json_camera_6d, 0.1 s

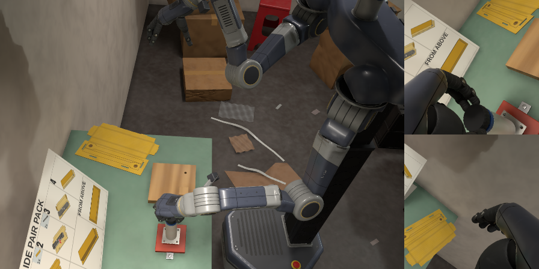R -97 -286 1120, -7 66 75, -100 0 -9, 96, tips 15 -12 123, 21 106 124, 4 106 125, -13 107 122, -28 104 102. L -95 254 1125, -7 67 74, 88 39 -27, 31, tips 15 -23 124, 24 -69 125, 6 -69 124, -10 -41 57, -22 -41 51. Base. Camera 1173, 7 -66 -75
{"right": {"position": [-0.097, -0.286, 1.120], "rotation": [0.059, 0.751, -0.657, -0.996, 0.000, -0.089], "gripper": 0.096, "thumb": [0.015, -0.012, 0.123], "index": [0.021, 0.106, 0.124], "middle": [0.004, 0.106, 0.125], "ring": [-0.013, 0.107, 0.122], "little": [-0.028, 0.104, 0.102]}, "left": {"position": [-0.095, 0.254, 1.125], "rotation": [0.473, -0.634, 0.612, 0.878, 0.394, -0.270], "gripper": 0.031, "thumb": [0.015, -0.023, 0.124], "index": [0.024, -0.069, 0.125], "middle": [0.006, -0.069, 0.124], "ring": [-0.010, -0.041, 0.057], "little": [-0.022, -0.041, 0.051]}, "base": [0.000, 0.000, 0.000]}

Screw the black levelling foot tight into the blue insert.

{"right": {"position": [-0.098, -0.286, 1.120], "rotation": [0.059, 0.752, -0.657, -0.996, 0.001, -0.089], "gripper": 0.096, "thumb": [0.015, -0.012, 0.123], "index": [0.021, 0.106, 0.124], "middle": [0.004, 0.106, 0.125], "ring": [-0.013, 0.107, 0.122], "little": [-0.028, 0.104, 0.102]}, "left": {"position": [-0.096, 0.255, 1.125], "rotation": [0.816, -0.397, 0.420, 0.574, 0.639, -0.512], "gripper": 0.015, "thumb": [0.015, -0.040, 0.120], "index": [0.023, -0.061, 0.123], "middle": [0.006, -0.063, 0.123], "ring": [-0.010, -0.042, 0.056], "little": [-0.021, -0.041, 0.051]}, "base": [0.000, 0.000, 0.000]}
